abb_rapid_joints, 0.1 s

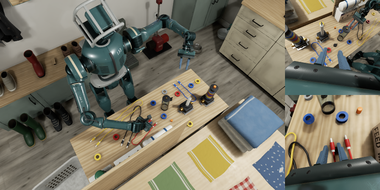R joints 58 17 -77 70 -84 61 -65, 478 43 16, -15 62 -77, 97 24 0, 29. L joints 114 107 -99 115 -66 73 -39, 366 415 265, 44 -47 -77, -72 -69 1, 35. Torso joints 486. Base. Camera 862 -261 1264, -42 27 -87, 57 82 -1
T_ROB_R: MoveAbsJ [58.5,17.5,-77.0,69.7,-83.5,61.1,-65.0], vmax, fine, tool0;
T_ROB_R: g_MoveTo 29.1;
T_ROB_L: MoveAbsJ [113.5,107.4,-99.4,114.7,-66.1,73.2,-38.6], vmax, fine, tool0;
T_ROB_L: g_MoveTo 34.9;
Set_torso [485.6];
Set_base [0.0,0.0,0.0];

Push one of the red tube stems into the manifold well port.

T_ROB_R: g_MoveTo 0.1;
